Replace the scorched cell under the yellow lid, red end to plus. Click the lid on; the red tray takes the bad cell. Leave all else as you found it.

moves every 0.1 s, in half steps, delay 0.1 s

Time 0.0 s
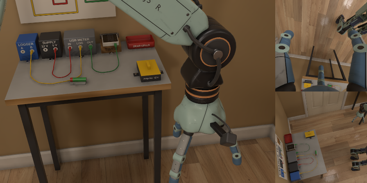C532 R530613367500600500401500515142t500418647i571541647m429541647e460501351

hold
B502499501
B509495504
B517491508
B526487511
B534482515
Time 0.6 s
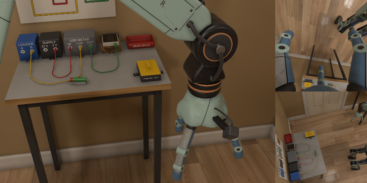C532 R533613375501600500401501513142t500418647i571541647m429541647e464501358

B541478518
B547476521
B552474523
B556472525
B558471526
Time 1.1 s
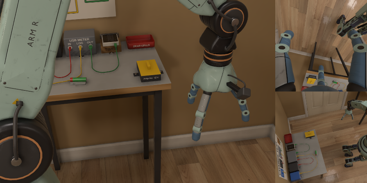C532 R547613408501600500400501505142t500418647i571541647m429541647e479501385

B559470526
B560469527
B559470526
B557472525
B554473524
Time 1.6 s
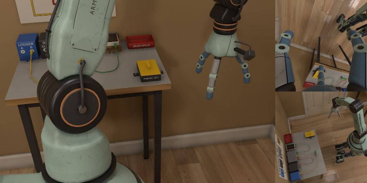C532 R559613449500600500400500495142t500418647i571541647m429541647e494501420

B548475522
B542478519
B536482516
B528486512
B520489509
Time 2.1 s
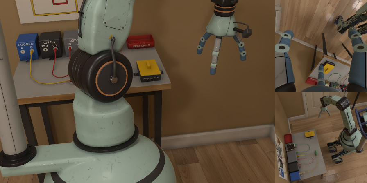C532 R565613479500600500401500488142t500418647i571541647m429541647e502501444

B512493506
hold
hold
hold
hold
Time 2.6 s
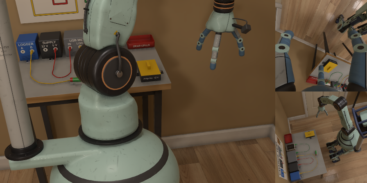C532 R566613482501600500401501487142t500418647i571541647m429541647e503501448

hold
R475504521t500508500i493496500m507496500
R446508541t500512500i490494500m510494500
R429512556t500511500i490495500m510495500
R421518563t500508499i491495499m509495499
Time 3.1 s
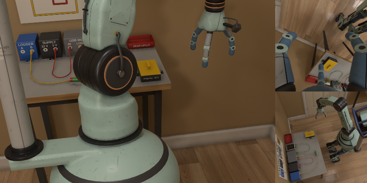C532 R556615490501600500401501487126t500429647i561535647m439535647e500501449

R418520567t500506500i491495500m509495500
R418522567t500505500i491494500m509494500
R417524565t500506500i490494500m510494500
R420526564t500507500i490494500m510494500
R418530567500500503500t500508500i490494500m510494500
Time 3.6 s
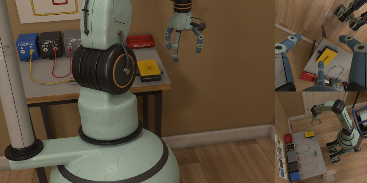C532 R534621509501600500401501487098t500439647i547527647m453527647e494503455

R419534566t500508500i490494500m510494500
R420536564t500508500i490494500m510494500
R426540561t500508500i490494500m510494500
R441538548t500509500i489494500m511494500
R457534535t500511500i489494500m511494500
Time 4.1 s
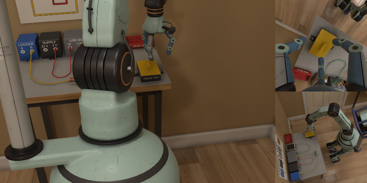C532 R513631525500600499401500487067t500451647i533519647m467519647e491509467

R479520519t500512500i495497500m505497500
Rt500512500i495497500m505497500
R500500500t500512500
Rt500504499i493496498m507496498
Rt500513496i481489492m519489492
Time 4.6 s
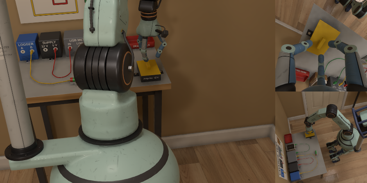C532 R510634527500600500401500487042t500469647i524514647m476514647e491510469

Rt500504499i495497498m505497498
R496508502t500502501i500500502m500500502
R489524504t500500502i503502504m497502504
R488532506t500502501
R493534502t500504501i497498501m503498501
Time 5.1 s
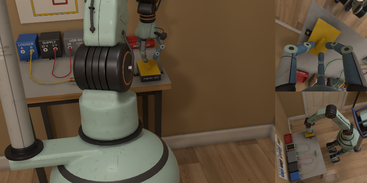C532 R509638528500600500401500487029t500474646i518510646m482510646e491512472

R498528499t500505500i496498500m504498500
R501522498t500505500i496498500m504497500
R500514500t500506500i495497500m505497500
R500510500t500505500i496497500m505497500
Rt500505500i495497500m505497500
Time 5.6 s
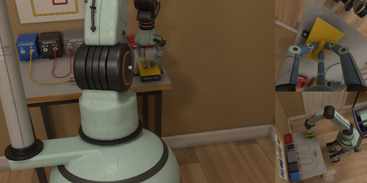C532 R508643528500600500401500487016t500482647i512508647m488508647e491515475

Rt500501500i500500499m505496500
Ri501500499m506496499
Rt500500499m507495498
Rt500507497i493495496m509493494
Rt500520490i477486485m523485482
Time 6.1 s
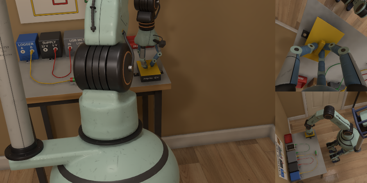C532 R508643528500600500401500487012t500482647i512508646m492507648e491515475

Rt500530482i466480472m534478467
Rt500533478i468479469m534477464
Ri470479470m533477465
Rm532477465
Ri469479469m531477466
hold
R500496500
R500492500
R500484500
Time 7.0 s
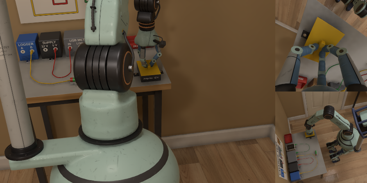C532 R508643528500600500401500487005t500485646i506506644m496506645e491515475

R500480500
R500474500
R500464500m531476467
R500468500
hold
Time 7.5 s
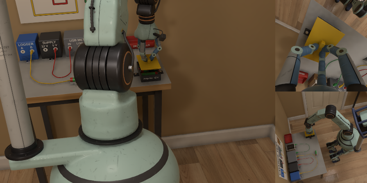C532 R508635528500600500401500487005t500485646i506506644m496506645e490511470

hold
hold
hold
R497494516498518499500m530475467
R494488533498540499500
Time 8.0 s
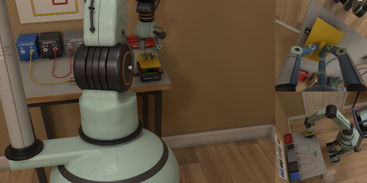C532 R508635529500600500400500493005t500485646i506506644m496506645e490511471

R492492545500554500500
R491498552501562498500
R491502557501566498500
R491506557500566500500
R490512554500566500500
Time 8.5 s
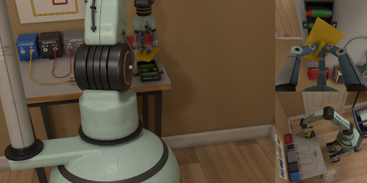C532 R506634544500600499412501548005t500485646i506506644m496506645e490518478

R490516554501566498500t500532478m529475468
R491520552501566498500
R491526549503566500500
R492534545503566500500
R493538538501564498500
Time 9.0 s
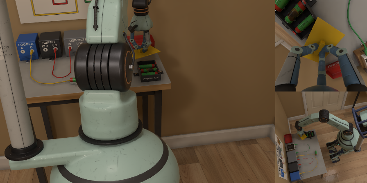C532 R503641557501600500458501591005t500485646i506506644m496506645e490528488

R496536525500554500500
R499530514502540501500
R499524507503522500500
R499520502
R500514500500500500500t501532477m528474469
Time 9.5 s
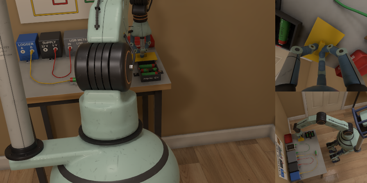C532 R503649561501600500488500599005t500485646i506506644m495506645e491535493

R500510500
hold
hold
Rt500516490i487489492m514486489
Rt500486498i502498503m501500500
Rt500489496
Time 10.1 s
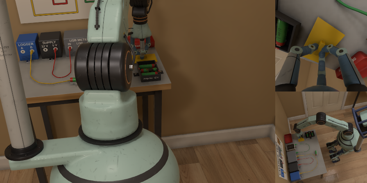C532 R503650561501600500488500599006t500483646i506506644m495505646e491535493

Rt500489496i501498503
Rt500489499i499500501
R500502500t500496503m501500499
Rt500501504i499500500
Rm502500499
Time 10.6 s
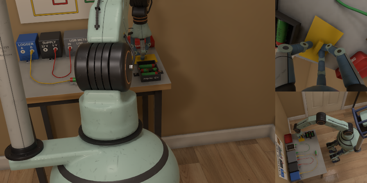C532 R503650561501600500488500599017t500468644i507504647m494505646e491535493

Rt500503501i499501499
hold
Ri498502498
Ri498502499
hold
R500494503t500499501i499500500m500499500
R499484507
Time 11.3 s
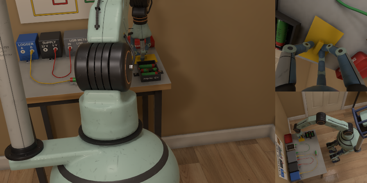C532 R503650561501600500487501599015t500471646i507505646m494506646e491535493

R499470504i499499500
R501458496m500499500
R505452471
R511454445
R516470426t500499500
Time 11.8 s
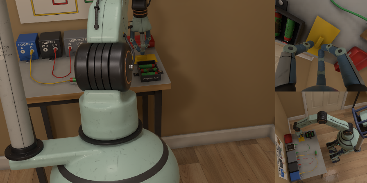C532 R503640558501600500487500599015t500470647i507504647m493505647e490526486

R521492417499498502500
R519508415
R518518420
R514524434
R511524455
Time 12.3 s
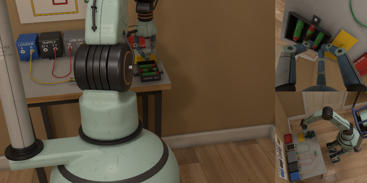C532 R508640536500600500487500599016t500469647i507504647m493505647e491516477

R505514478
hold
hold
hold
R499514502
R497528503500498500500
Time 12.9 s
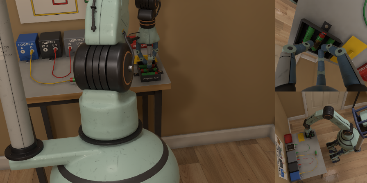C532 R509643532500600500487500599016t500469647i507504647m493505647e492517477

R499528502
R500522500
R500518500
R500516500
R500510500
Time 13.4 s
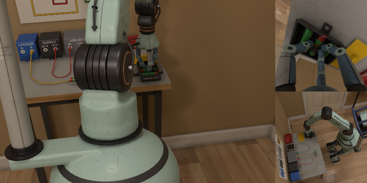C532 R509649532500600500486500599014t500470647i507503646m493503646e493520480

Ri501502501m499501501
Ri501503502m498502502
Ri502504503m498503503
Rt500505500i497499501m503499501
hold
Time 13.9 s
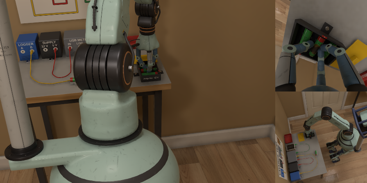C532 R509649532500600500486500599013t500470647i506503647m494503647e493520480

Rt500505500
R500508497t500507497i491495494m509495494
Rt500519491i476487481m524487481
R500502497t500530484i465480465m535480465
R500494497t500532482i463480461m537479461
R500484497i463480461
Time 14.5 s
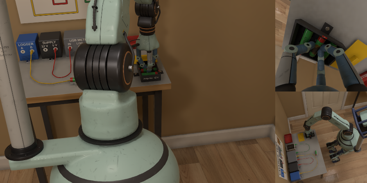C532 R509649532500600500486500599008t500475646i505502646m495502646e493519480

R500474500m537480461
R500464500
R500460500
R500474500
hold
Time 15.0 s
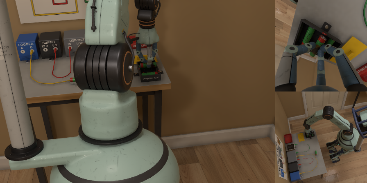C532 R509641531500600500486500599007t500476645i505502646m495502646e491515475

hold
R500500500
R499498504
R500488528503500500500
R501478557506500502500
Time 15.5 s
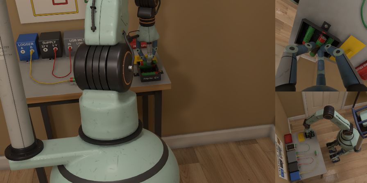C532 R509640533500600500486500599007t500476645i505502646m495502646e491516476

R500476582509502502500
R499480597509502502500
R499484604509500502500
R499488604510500500500
R500492602510500500500
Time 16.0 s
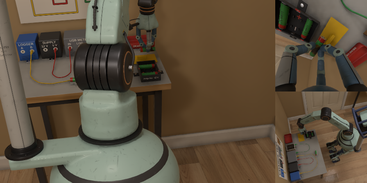C532 R509635557499600507487493599007t500476645i505502646m495502646e493525485

R499496604512500502500
R499500607512502502500
R499504604512502502500
R497510603512500502500
R497516600512500502500
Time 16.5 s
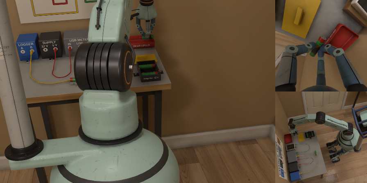C532 R508634586498599516488484598007t500476645i505502646m495502646e495545498

R495522583510500500500
R496522559507500501500
R498512532
R500504510
R500500503503500500500
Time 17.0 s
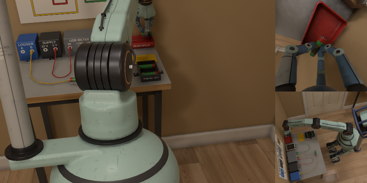C532 R507638603497598520488479597007t500476645i505502646m495502646e496564505

R500500500503500500500
hold
hold
R492514514
R484528523
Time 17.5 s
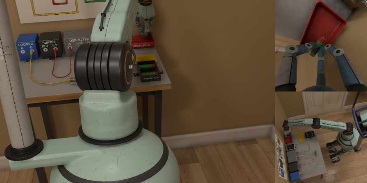C532 R507638603497598522488478597007t500476645i505502646m495502646e495565506

R487540516
R495540506
R499532502
R500522500
R500512500
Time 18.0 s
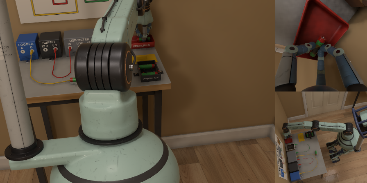C532 R505648606497598522488478597007t500476645i505502646m495502646e495575508

hold
hold
hold
Rt500493499i495498496m505498496
Rt500481499i502502500m498502500
hold
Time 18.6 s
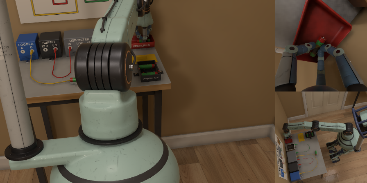C532 R505649606497598522488478597010t500472645i505501646m495501646e495575508

Rt500485499
Rt500499501i500501500
Rt500505502
hold
hold
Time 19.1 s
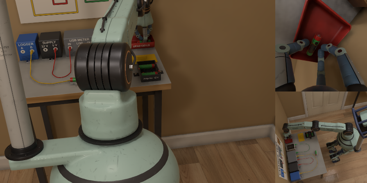C532 R505649606497598522488478597021t500461645i507504647m493504647e495575508

hold
hold
hold
hold
R500492503
